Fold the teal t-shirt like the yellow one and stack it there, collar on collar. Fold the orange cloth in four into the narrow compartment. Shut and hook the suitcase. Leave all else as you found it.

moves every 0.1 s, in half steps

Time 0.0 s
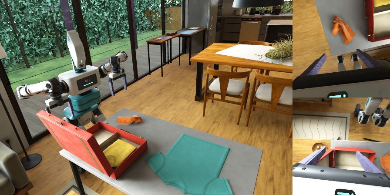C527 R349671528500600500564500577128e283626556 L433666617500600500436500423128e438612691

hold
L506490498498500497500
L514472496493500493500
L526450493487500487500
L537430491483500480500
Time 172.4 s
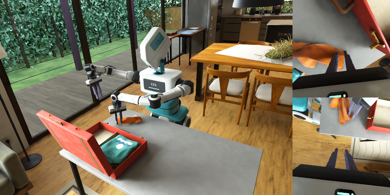C527 R387682630517598488441501419028e401647701 L428721587494599514407500464026e502657549

hold
hold
hold
L500504500
L500504500500500500497
L500506500
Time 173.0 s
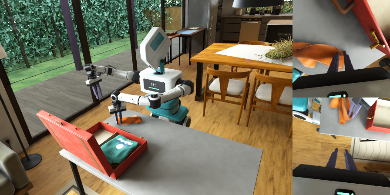C527 R387682630517598488441501419028e401647701 L428721587494599514407500464019e502657549

L500506500500500500497
hold
L500504500500500500497
hold
L500506500501500502497
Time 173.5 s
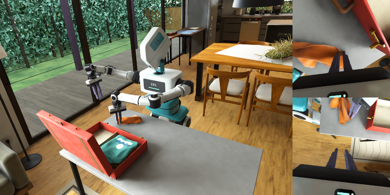C527 R387682630517598488441501419028e401647701 L428721587494599514407500464013e502657549

hold
L500504500500500500497
hold
L500506500502500499497
hold
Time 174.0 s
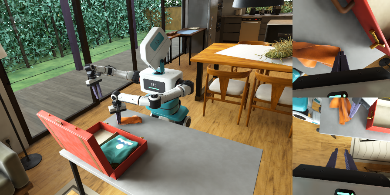C527 R387682630517598488441501419028e401647701 L428721587494599515407499465002e502657549

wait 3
L500506500500500500508
hold
hold
L500504500500500500508
hold
L500506500
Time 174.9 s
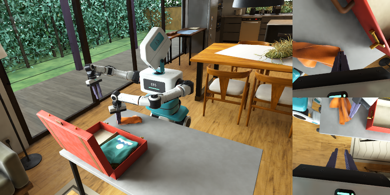C527 R387682630517598488441501419028e401647701 L428721587494599515406499465003e502657549

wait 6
L500498500500500500504
L501490497
L501478497500498500500
L502468496499496498500
L503462493499496498500
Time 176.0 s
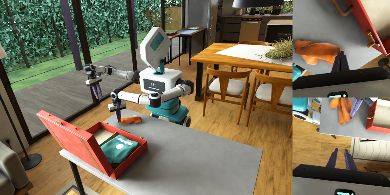C527 R387682630517598488441501419028e401647701 L429716586494599514407500463002e502654549

L502460492502496499500
L501460490502494499500
L501462487499494498500
L503462486497494502500
L504462483495492503500
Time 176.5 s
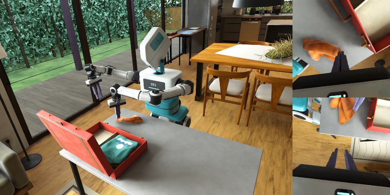C527 R387682630517598488441501419028e401647701 L429705583493599513409499458002e503648547

L504462481495492503500
L505464478495492503500
L506464475495492503500
L506466475497490502500
L504468476498490501500
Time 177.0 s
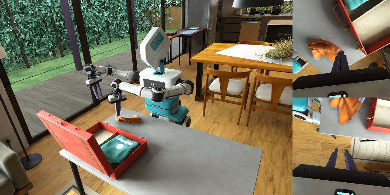C527 R387682630517598488441501419028e401647701 L431695577489599508413495450002e506642544

L503468475500490500500
L505468473501490502500
L506470472503490501500
L505472471503488501500
L505472471503486501500
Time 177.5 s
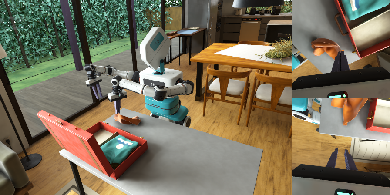C527 R387682630517598488441501419028e401647701 L432686569487599509419495441002e510638542

L505474471503488501500
L504478472503490501500
L503484479503492501500
L502490485501494502500
L502496492500496500500
